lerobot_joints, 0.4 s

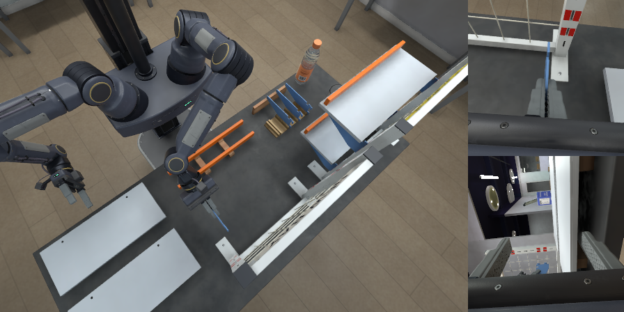R joints 77 56 -18 116 -84 -102 80, 275 -473 83, 100 0 -4, -4 0 -100, 94. L joints -20 73 32 78 66 -61 105, 610 -133 138, 77 0 -64, 0 -100 0, 2. Torso joints 511. Base. Camera 713 -170 912, -26 26 -93, 64 77 4
{"right_j1.pos": 76.5, "right_j2.pos": 55.6, "right_j3.pos": -17.6, "right_j4.pos": 116.5, "right_j5.pos": -83.7, "right_j6.pos": -101.6, "right_j7.pos": 80.3, "right_grip.pos": 85, "left_j1.pos": -19.6, "left_j2.pos": 73.5, "left_j3.pos": 31.8, "left_j4.pos": 78.5, "left_j5.pos": 65.7, "left_j6.pos": -61.0, "left_j7.pos": 104.7, "left_grip.pos": 2, "t1.pos": 511.3, "forward.pos": 0.0, "left.pos": 0.0, "turn_left.pos": 0.0}

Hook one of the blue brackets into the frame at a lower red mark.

{"right_j1.pos": 76.6, "right_j2.pos": 55.6, "right_j3.pos": -17.6, "right_j4.pos": 116.5, "right_j5.pos": -83.8, "right_j6.pos": -101.6, "right_j7.pos": 80.2, "right_grip.pos": 85, "left_j1.pos": -23.0, "left_j2.pos": 82.1, "left_j3.pos": 32.6, "left_j4.pos": 57.4, "left_j5.pos": 70.0, "left_j6.pos": -56.9, "left_j7.pos": 91.7, "left_grip.pos": 0, "t1.pos": 511.4, "forward.pos": 0.0, "left.pos": 0.0, "turn_left.pos": 0.0}
